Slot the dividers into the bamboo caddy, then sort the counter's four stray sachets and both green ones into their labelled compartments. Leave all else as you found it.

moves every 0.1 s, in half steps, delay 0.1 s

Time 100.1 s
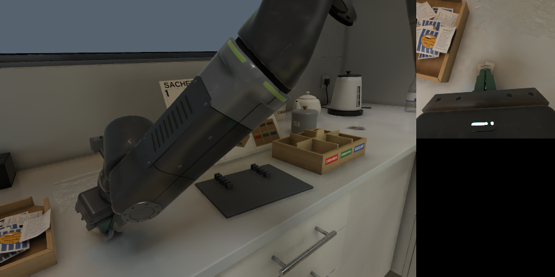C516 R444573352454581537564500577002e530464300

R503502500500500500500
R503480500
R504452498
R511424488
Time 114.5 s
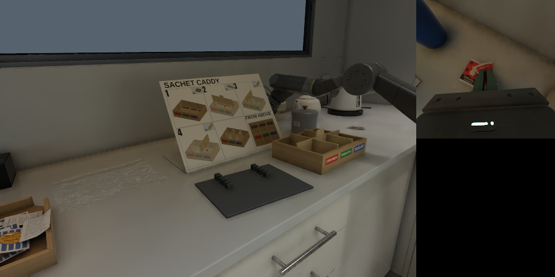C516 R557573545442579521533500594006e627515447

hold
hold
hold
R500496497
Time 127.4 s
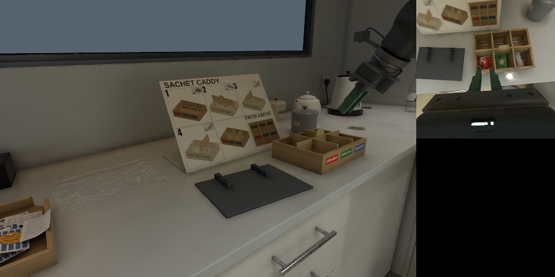C516 R586531402470583548585500553018e688451363

hold
hold
hold
hold
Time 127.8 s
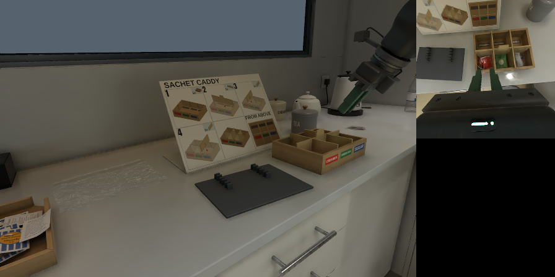C516 R586531402470583548585500553018e688451363

hold
hold
hold
hold
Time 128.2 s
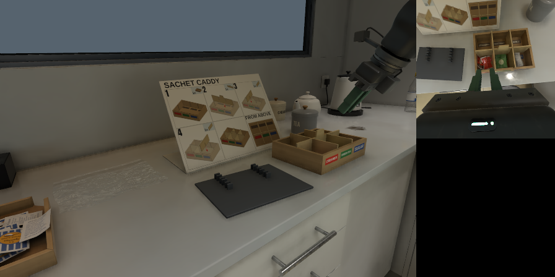C516 R586531402470583548585500553018e688451363

done
